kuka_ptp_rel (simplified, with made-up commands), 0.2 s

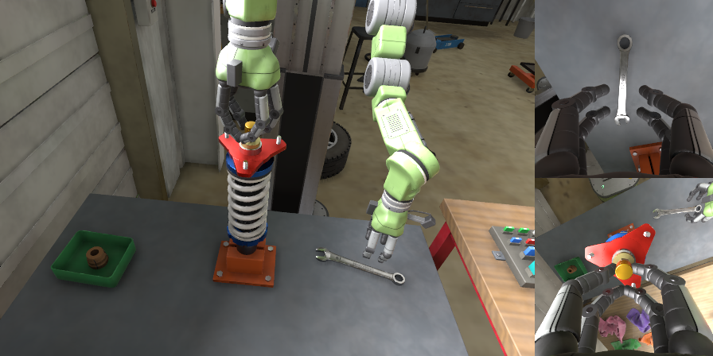R joints -14 27 66 22 115 153 55, 603 -72 418, 0 0 -100, 27 96 0, 15, tips 18 -15 145, 18 16 145, -18 4 145, -18 -4 145. L joints 5 10 25 54 146 107 -50, 541 241 100, 0 0 -100, 98 -18 0, 40, tips 18 28 146, 18 -28 146, -18 -28 146, -18 28 146. Torso joints 833. Base. Camera 1073 21 726, -75 -8 -65, -16 98 6

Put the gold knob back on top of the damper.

R: PTP_REL {A1 -0.01, A2 -0.51, A3 -0.38, A4 0.55, A5 0.75, A6 -0.88, A7 0.76}
R: GRIP(0.2)
L: PTP_REL {A1 0.00, A2 0.08, A3 -0.15, A4 -0.08, A5 0.11, A6 -0.22, A7 0.10}
SET_torso({t1 0.9})
